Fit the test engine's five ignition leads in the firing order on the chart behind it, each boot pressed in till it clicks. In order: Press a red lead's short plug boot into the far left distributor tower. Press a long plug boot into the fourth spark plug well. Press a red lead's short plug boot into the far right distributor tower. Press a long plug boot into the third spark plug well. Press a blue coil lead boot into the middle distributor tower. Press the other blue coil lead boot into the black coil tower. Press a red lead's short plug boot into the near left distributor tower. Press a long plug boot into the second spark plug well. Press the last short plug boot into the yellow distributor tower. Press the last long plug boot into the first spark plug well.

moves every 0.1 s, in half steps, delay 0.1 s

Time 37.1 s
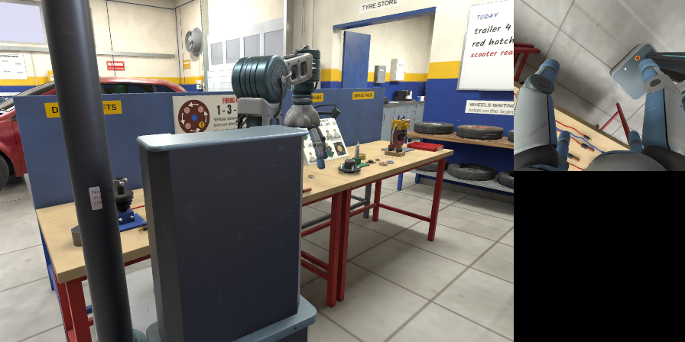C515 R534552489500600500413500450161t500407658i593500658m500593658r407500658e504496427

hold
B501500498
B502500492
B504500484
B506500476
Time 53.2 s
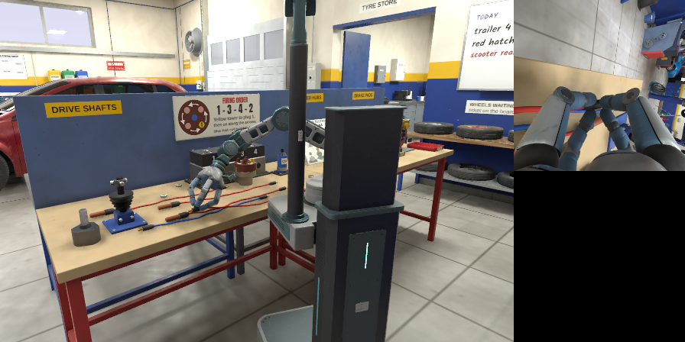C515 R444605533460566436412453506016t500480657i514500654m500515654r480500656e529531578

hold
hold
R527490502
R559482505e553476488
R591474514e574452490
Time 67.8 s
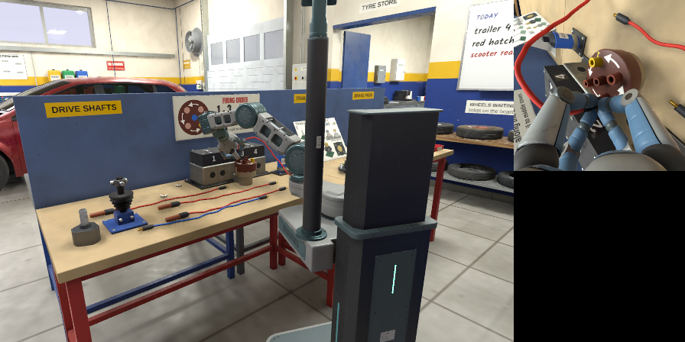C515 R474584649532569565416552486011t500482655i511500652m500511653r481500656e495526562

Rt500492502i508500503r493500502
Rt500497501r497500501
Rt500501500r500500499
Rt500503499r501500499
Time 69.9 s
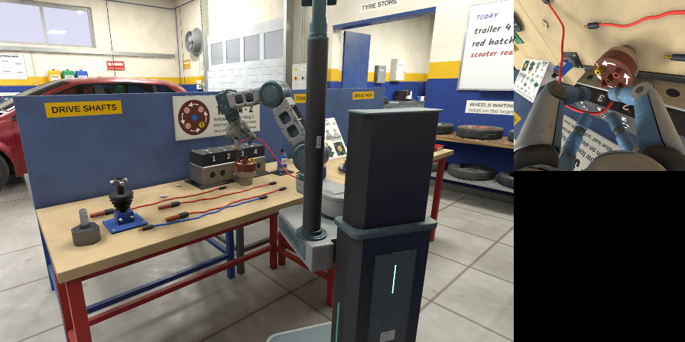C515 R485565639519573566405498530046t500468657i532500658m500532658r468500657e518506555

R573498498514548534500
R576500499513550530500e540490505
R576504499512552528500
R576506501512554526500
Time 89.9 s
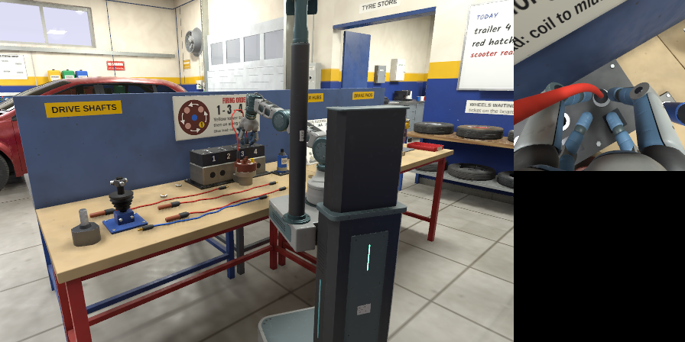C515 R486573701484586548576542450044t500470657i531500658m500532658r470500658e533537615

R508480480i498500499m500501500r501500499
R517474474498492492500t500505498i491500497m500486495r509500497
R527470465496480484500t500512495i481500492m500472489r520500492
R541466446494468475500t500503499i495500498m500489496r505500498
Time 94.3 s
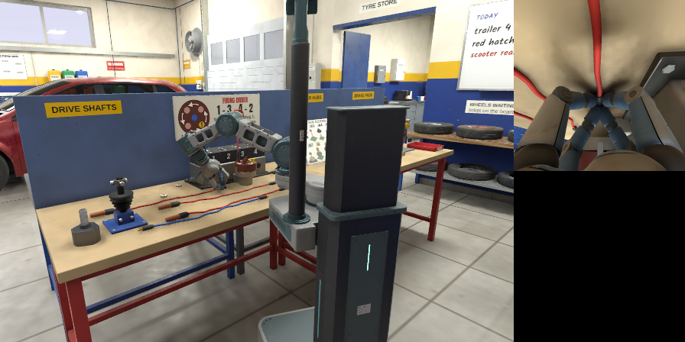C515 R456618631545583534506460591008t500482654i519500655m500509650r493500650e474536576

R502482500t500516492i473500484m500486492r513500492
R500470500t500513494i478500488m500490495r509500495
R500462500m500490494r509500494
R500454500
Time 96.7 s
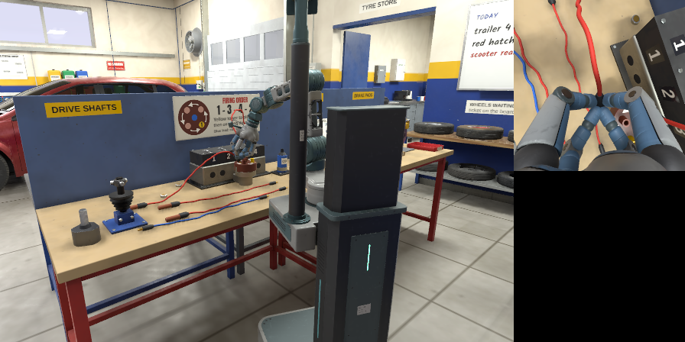C515 R480580626458591503543518589008t500483654i519500655m500509651r493500650e551496576

R534464542466516551500
R532462560466516549500
R532462577469514544500
R530470598480508529500
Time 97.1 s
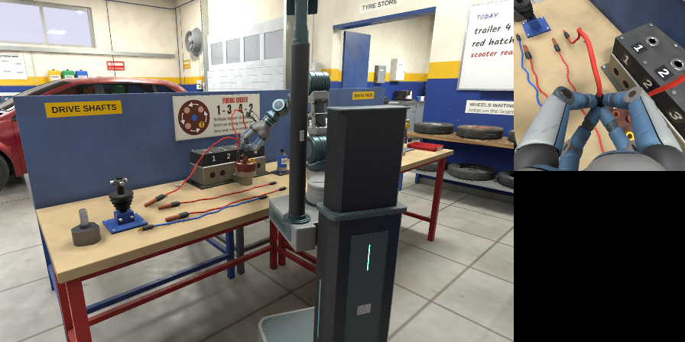C515 R485571636429570490541551576008t500483654i519500655m500509651r493500650e560498588

R525482611
R515514603
R508542582498502502500
R505552550
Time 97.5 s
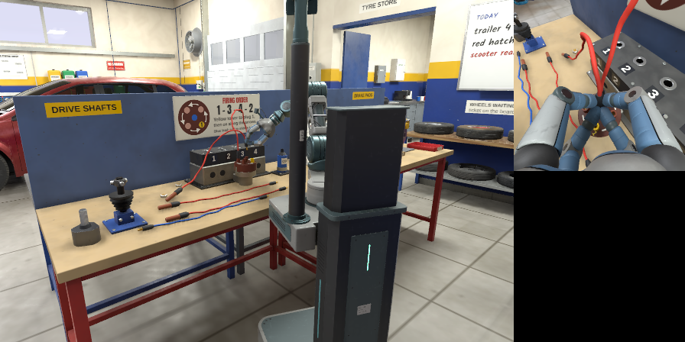C515 R490570657424563488538559571008t500483654i519500655m500509651r493500650e563507609

R503546522
R499528506t500528480i456500463m500469472r530500473
R500510502t500524485i462500471m500474479r524500480
Rt500519489i468500478m500480486r518500487
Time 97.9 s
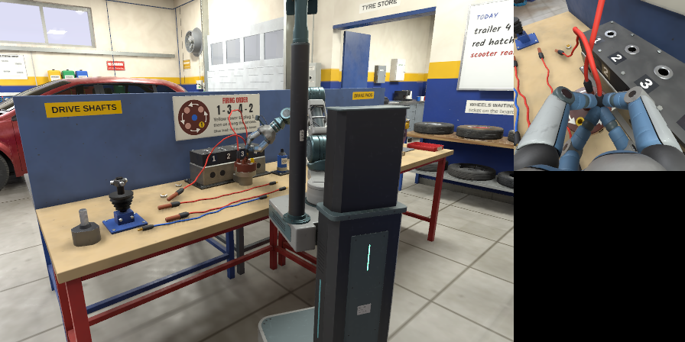C515 R490578661423562488538560571008t500483654i519500655m500509651r493500650e563513616

Rt500514493i475500485m500487492r511500493
Rt500512494i478500487m500490494r509500494
hold
R500500500
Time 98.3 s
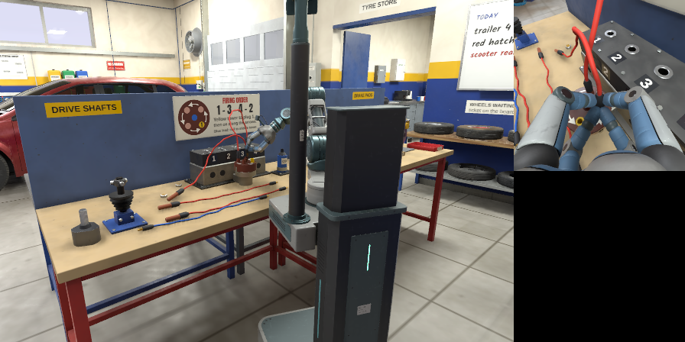C515 R490578661423563488538560571010t500482655i519500656m500510652r492500651e563513616

hold
hold
R500500500502498508500
R498500502504496518500
R499502504505494521500t500515492i474500485m500486491r512500492
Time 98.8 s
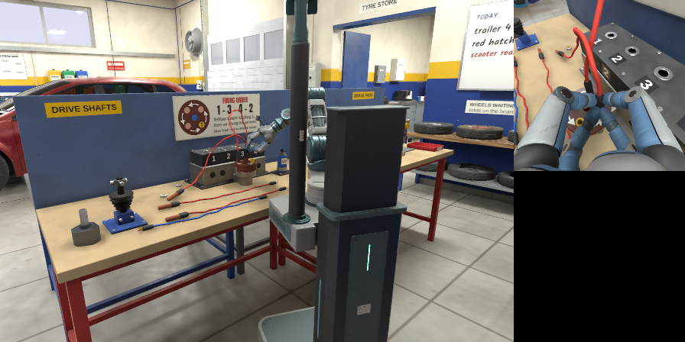C515 R490578661421560488535560572010t500482655i520500656m500510652r492500651e563513616

R501500504505494521500
R500500500503496514500
Rt500513494i477500487m500489493r510500494
hold
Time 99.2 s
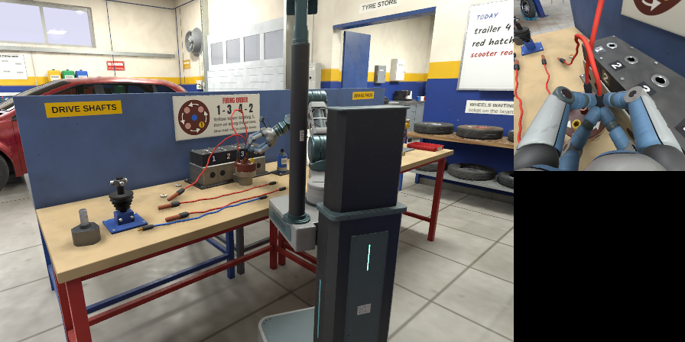C515 R490578662415550487525562575010t500482655i520500656m500510651r492500651e566517620

hold
Rt500513493
hold
hold
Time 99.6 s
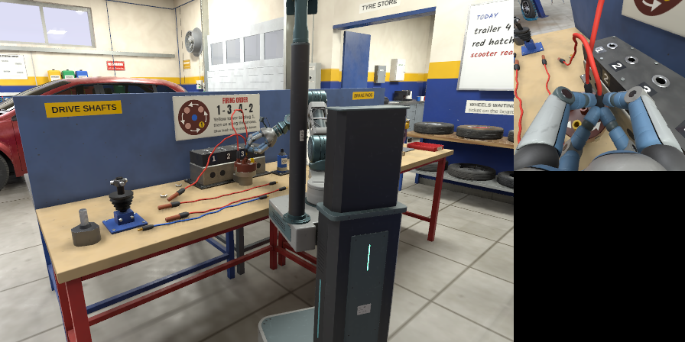C515 R489578662415550487525562575010t500482655i520500656m500511652r492500651e566517620

hold
hold
R500504500
R500508500498500502500
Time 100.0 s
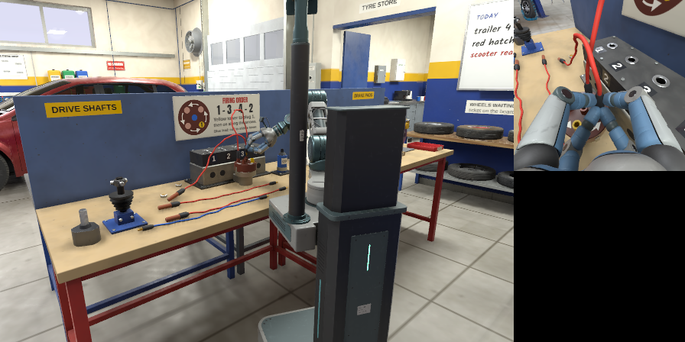C515 R489578662415550487525562575010t500482655i520500656m500511652r492500651e566517620

R500512500
R500512502
R500512500
R500512500
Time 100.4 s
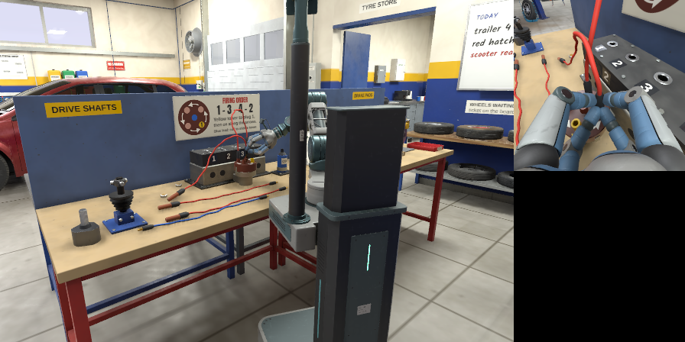C515 R489581662414550487524562574010t500482655i520500656m500511652r492500651e566518621

R500512500
R500512500t500515492i474500485m500486491r512500492
R500514500t500519489i469500480m500481487r517500487
R500516500t500522486i465500475m500477482r522500483
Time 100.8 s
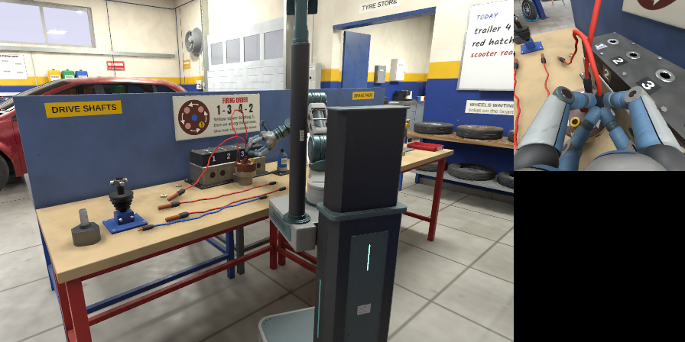C515 R490583662414549487524562574010t500482655i519500656m500510651r492500651e566519622

R500516500t500525484i461500470m500473478r525500479
R498518502t500527481i457500465m500470474r528500475
R498522502t500530479i454500460m500467470r531500471
R498524500497502497500
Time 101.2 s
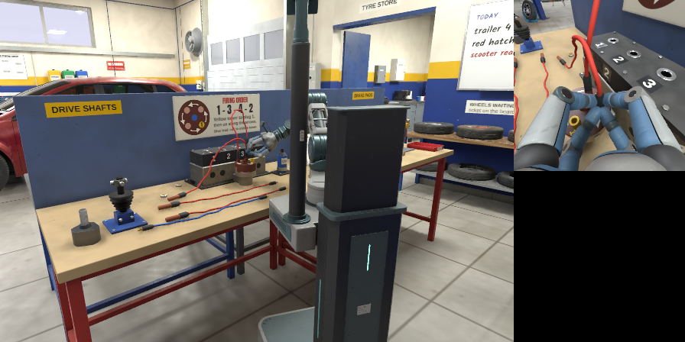C515 R490584662414548487523562575008t500483654i519500656m500510651r493500650e566519622

R498524500
R500526500m500467470
R500530502
R500534502
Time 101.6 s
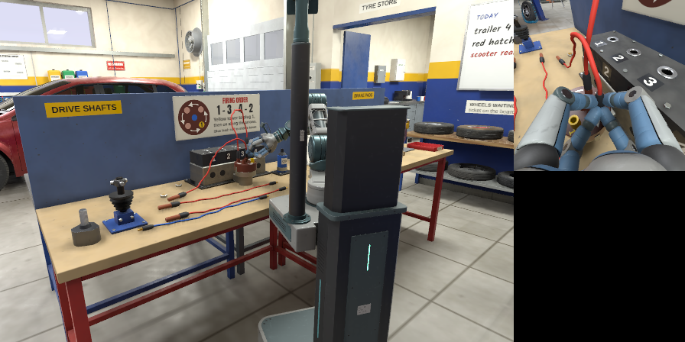C515 R489585662413548487523562575007t500484653i519500656m500510651r494500649e566520623

R498502502500500500500
R498500502497500497500
hold
R498502500
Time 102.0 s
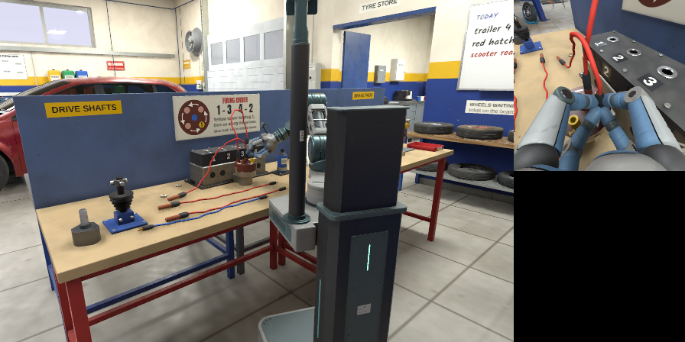C515 R490585662413548487523563574006t500484653i518500655m500510651r494500649e566520623

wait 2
R500500500t500523485i462500471m500472477r526500478
Rt500509495i484500491m500488493r511500493
R500498500500500498500t500499500i501500500m500501500r499500500
R500496500501500496500t500498500i502500500m500502500r498500500
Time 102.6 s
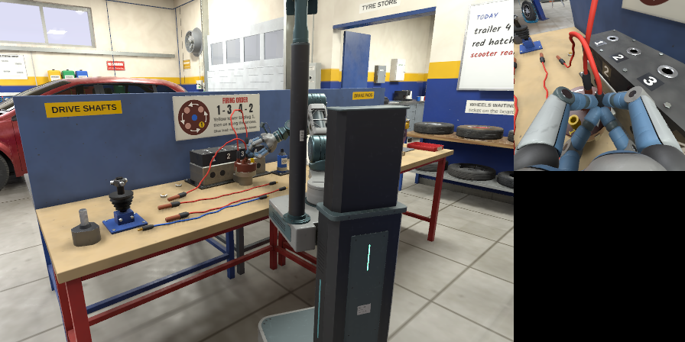C515 R490585662414549487524563574008t500484654i519500656m500510651r493500650e566520623

R500494500503500495500
R498492500501500496500
hold
R498498500500500498500
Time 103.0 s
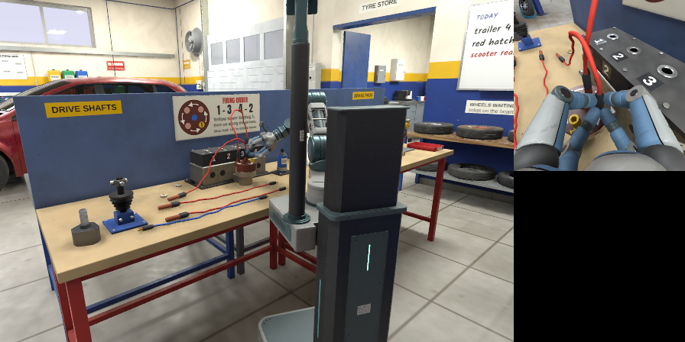C515 R490584662415552487526562574013t500482654i521500656m500513652r490500651e565518621

hold
Ri499500499
R500498500
R502494500
R504492499502500500500i498500499
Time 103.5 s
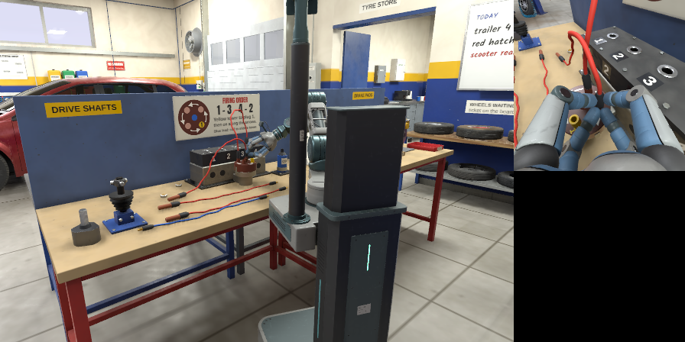C515 R490584662416552487527561574013t500482654i522500655m500513652r490500650e565518621

R508490500
R513488501
R517482504t500501500i499500500
R523478503t500492502i508500502m500511503r487500504
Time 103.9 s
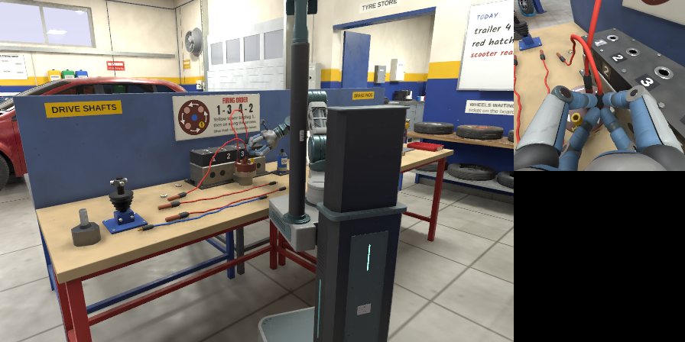C515 R492582662416553487527561575012t500482654i520500655m500513652r490500650e566517620

R533470491505496497500t500488503i511500502m500515504r482500505
R537466473511492493500t500488503i511500502m500515504r482500505
R529466436518484490500t500493502m500511503r488500504
R511472403524478486500t500496501r493500502
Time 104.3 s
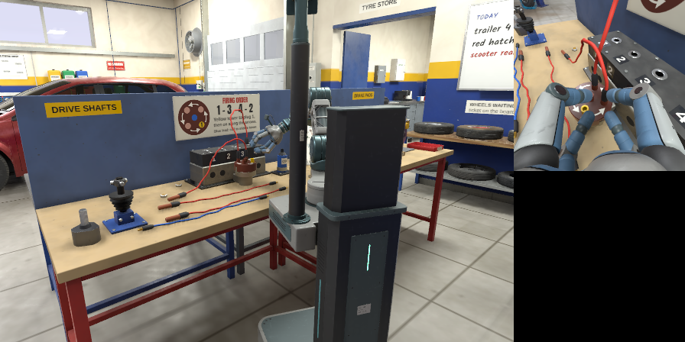C515 R499575658418556487526556579038t500470657i530500657m500527656r474500655e569513616

R489482386528476486500
R469492382528474486500m500502501r497500501
R452502386528470488500
R438510391528468489500
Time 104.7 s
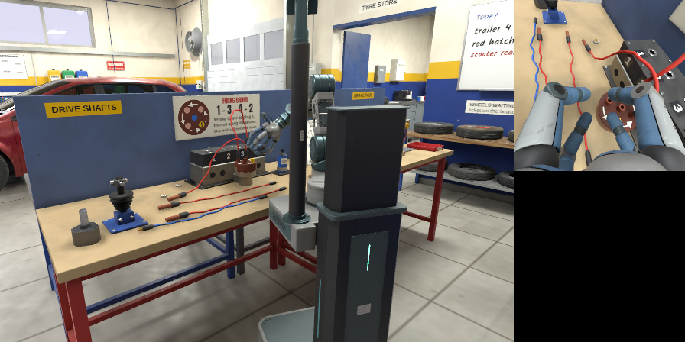C515 R495573635426566486515536592045t500468657i532500657m500532657r468500657e568500595

R426516400529468491500
R418518408528466496500
R408522420528464498500
R402526430529462500500
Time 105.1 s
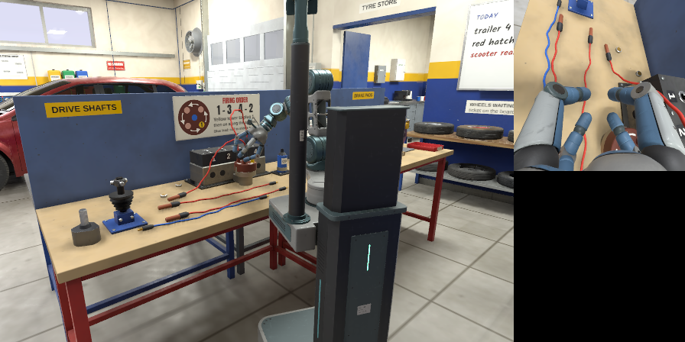C515 R479576614433573484492515599046t500468657i532500657m500532657r468500658e561496580

R394528440529460502500
R391532451528458504500
R389536462526454506500
R387538470526450508500
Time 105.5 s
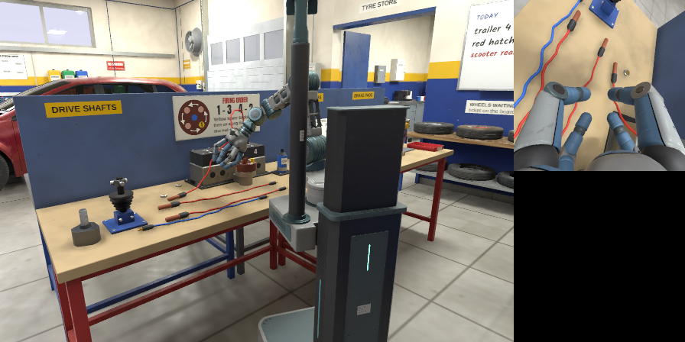C515 R457583601438576479462495593046t500468657i532500657m500532657r468500658e548497581

R387538482527450510500
R392540492525450511500
R400542500522448514500
R408544509520446514500
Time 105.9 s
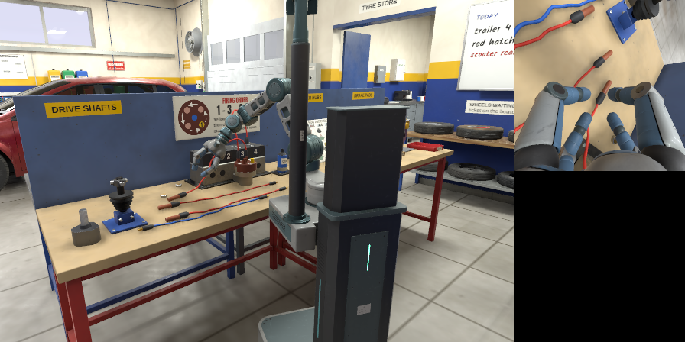C515 R433591597443576470432476569046t500468657i532500657m500532657r468500658e526503589

R419546514520446516500
R430546518518448516500
R446546516516452515500
R462544515513458511500
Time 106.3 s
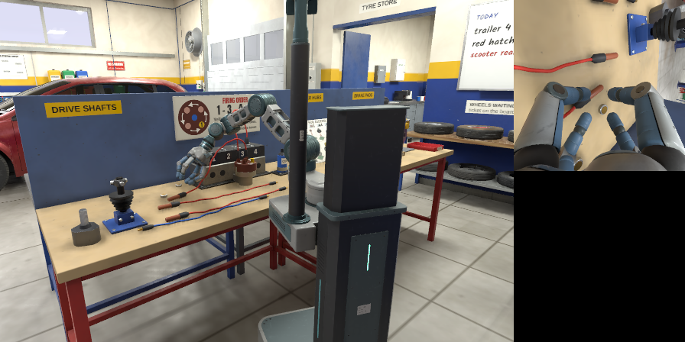C515 R417601599449575459415460533046t500468657i532500657m500532657r468500658e506519599

R479536509508468510500
R491528504506478507500
R498516502503490505500
hold
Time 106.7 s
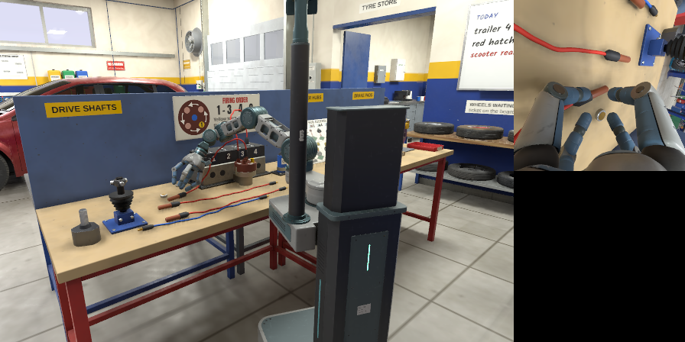C515 R413608601454575453412454512046t500468657i532500657m500532657r468500658e498533605

hold
hold
R498516502496498501500
R499532506493498504500
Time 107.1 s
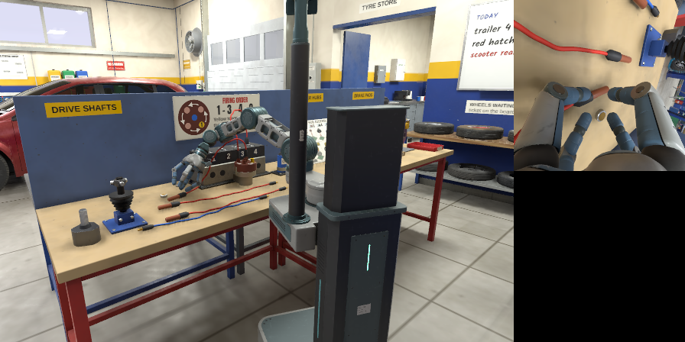C515 R413609601453575453413453512046t500468657i532500657m500532657r468500658e498533605

R499536504
R500526502498500502500t500504500i496500500m500495500r505500500
R500516500
R502510500t500505500i496500500m500495500r505500500
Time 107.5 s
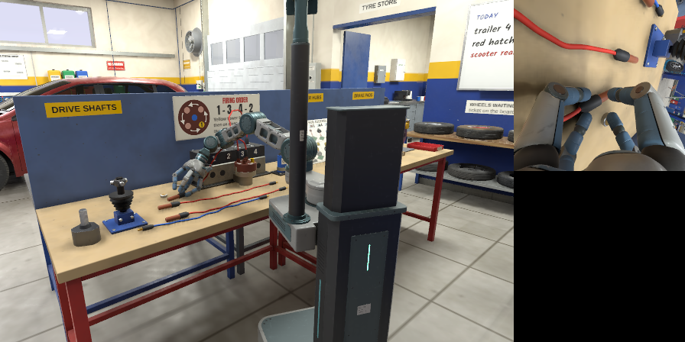C515 R413615601452572450413451512042t500470657i530500657m500530658r470500658e497539608

Rt500505500i496500500m500495500r505500500
R500500500t500504500i496500500
Rt500506497i490500496m500490495r511500495
Rt500517491i474500486m500473485r528500484
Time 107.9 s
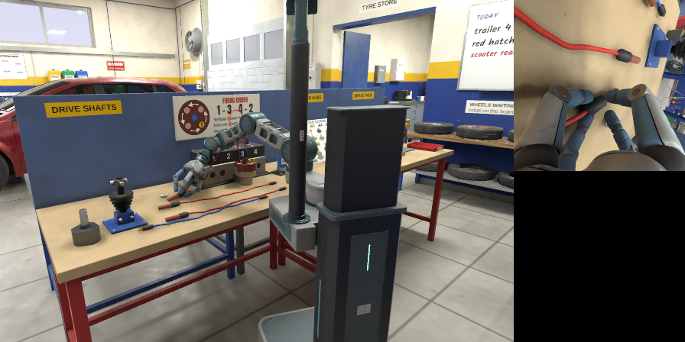C515 R413616601452572450413451512031t500474657i525500657m500525657r474500658e496539608

Rt500524486i465500477m500464476r539500475
Rt500521488i475500483m500475483r533500479
Rt500519490i485500490m500485490r530500481
Rt500515492i490500494m500490494r525500485
R500492500t500515493i490499494r525499486
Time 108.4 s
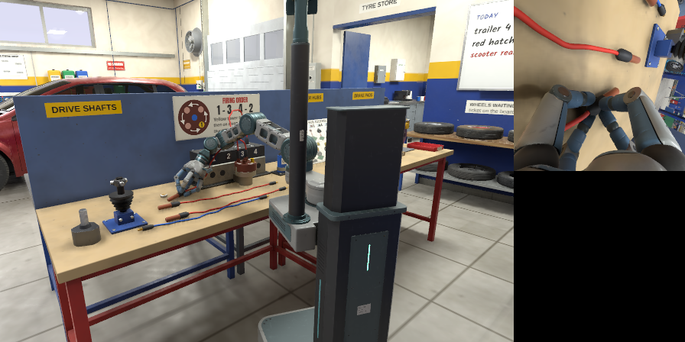C515 R413616601452572450413451512015t500478655i512500651m500511651r478500656e496539608

R500482500t500518491i486499491m499485491r529499482
R500470500t500521488i482499488m499481487r533499478
R502462500i481499487m499480486r534499477
R502454500i481499487m499480487r534499477
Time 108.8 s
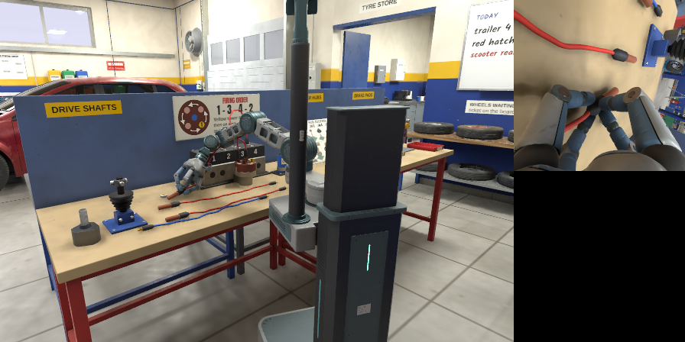C515 R413613601452572450413451512015t500478655i512500651m500512651r478500656e497538608

R500454500t500521488i481499487m499480487r534499477
R500468500i481498487m499480487r534498477
Ri481498487m499481487r534498477
Ri481498487m498480486r535498477
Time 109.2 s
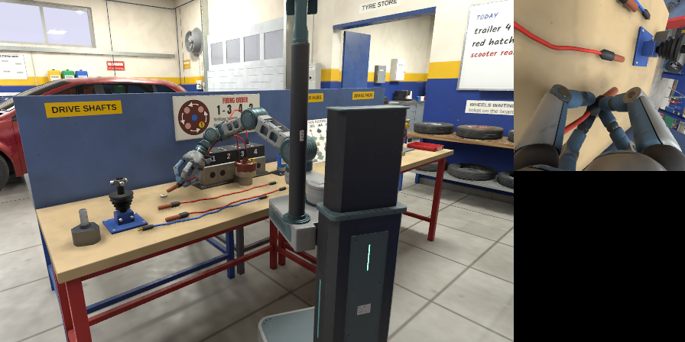C515 R413604601452573450413452512015t500478655i512500651m500511651r478500655e498534607

Ri481498487m498480486r535498476
R500500500i481498487m498481486r535498476
Ri481497487m498481486r535497476
R500502500i481497487m498481486r535497476e499500506
Ri481497487m498481487r535497476e499492506
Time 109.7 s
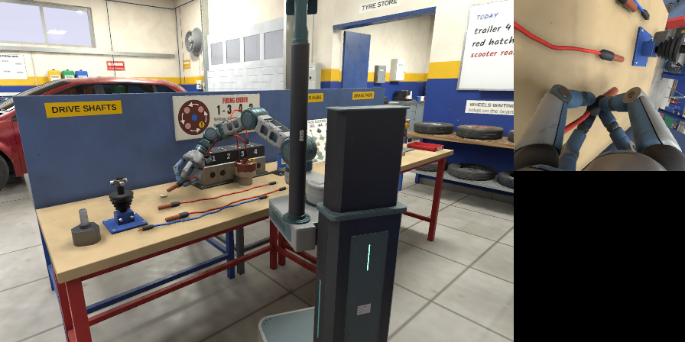C515 R413604601452572450413452512015t500478655i512500651m500511651r478500655e498534607

Ri481497487m498481487r535497476e497484505
Ri481497487m497481487r535497476e495480503
Ri482497488m497481487r535497476e495480505
Rt499522488i482497488m497481487r535497476e495480505
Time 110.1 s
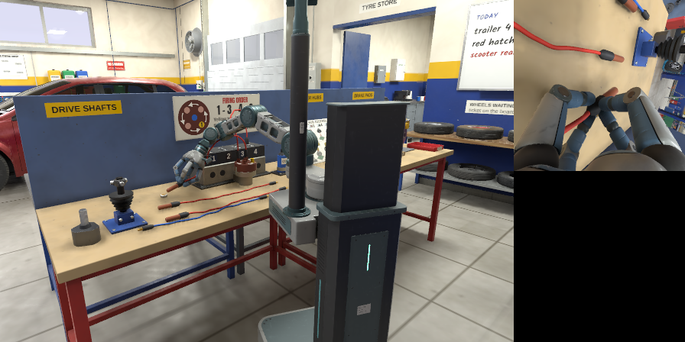C515 R413604601453572450413452512015t500478655i512500651m500511651r478500655e497531608

R500498502i482497488m497481488r535497476e495480505
Ri482496487m497481487r535497475e495484503
R500498500i482496487m497481487r536497475e497488503
Rt499522487i482496488m497481487r536496475e496492501
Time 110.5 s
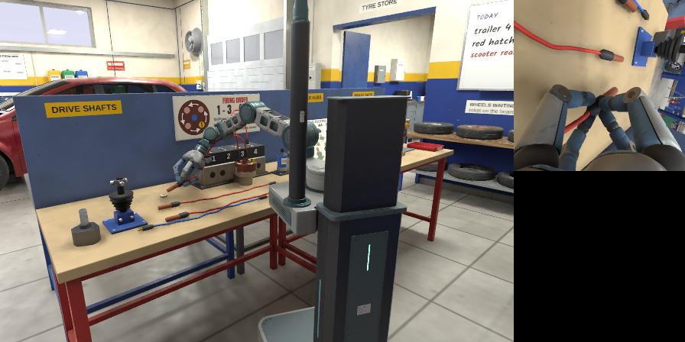C515 R413604601453572450413452512015t500478655i512500651m500511651r478500655e497527609

Ri482496488m497481487r536496475
Rt499522487i482496488m497482487r536496475
Rt499522487i482496488m497482487r536496475
Rt499522487i482496488m497482488r536496475
Rt499522487i482496488m497482488r536496475
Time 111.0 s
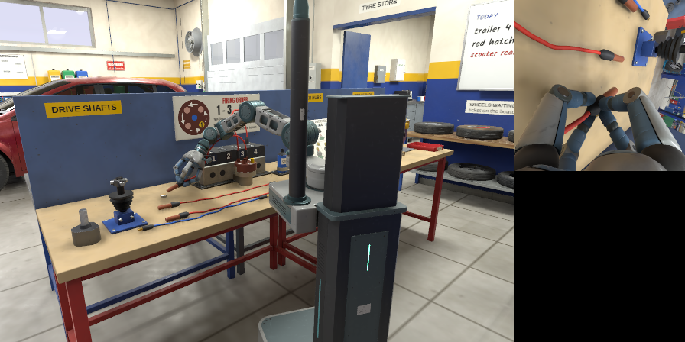C515 R413604601452572450413452512014t500478655i512500651m500511651r478500655e496526609

R502498498t499522487i482496488m496482488r536496474
R503498495t499523487i483495488m496482488r536496474 B502500500
R502498491t499523487i483495488m496482488r536496474 B505500500
R503500487t499523487i483495488m496482488r536496474 B507500500
R506502482t499523487i483495489m496482488r537496474 B509500500
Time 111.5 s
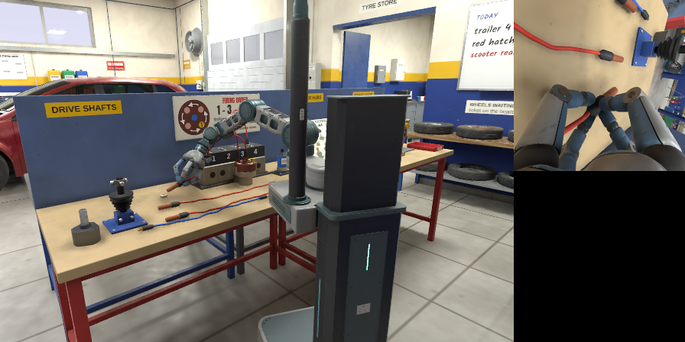C515 R413604601452572450413451512014t500478655i512500651m500511651r478500655e496525609

R507500476t499523487i483495489m496483488r537495474 B512500500
R508498474t499523487i483495489m496483489r537495474 B513500500
R508500474t499523487i483495489m496483489r537495474 B514500500
R509498469t499523487i483495489m496483489r537495474 B514500500
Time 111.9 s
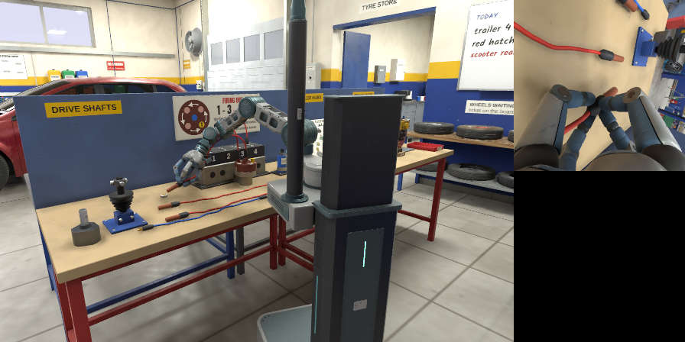C515 R413604601452572450413451512014t500478655i512500651m500511651r478500655e496521611

R508500472t499523487i483495489m496483489r537495474 B515500500
R508500472t499523486i483495489m496483488r537495473 B514500500
R508498474t499523486i483494489m496483488r537495473 B513500500
R509498475t499523486i484494489m495483488r537495473 B512500500
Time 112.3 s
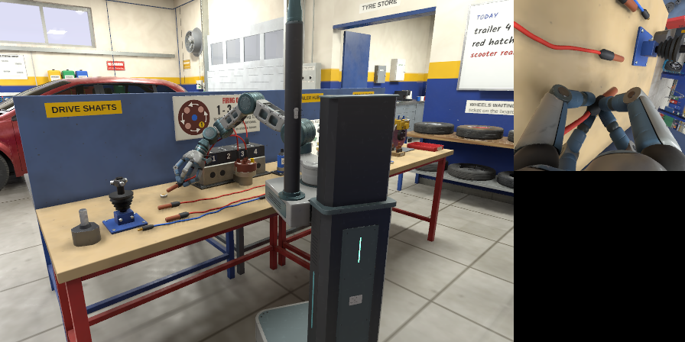C515 R413604602452572450414451512015t500478655i512500651m500511651r478500655e495517615

R506498480t499523486i484494489m495483489r537495473 B510500500
R505500487t499523486i484494489m495483489r537495473 B508500500
R504500489t499523487i484494490m495483489r538495473 B505500500
Rt499523486i484494489m495483489r538495472
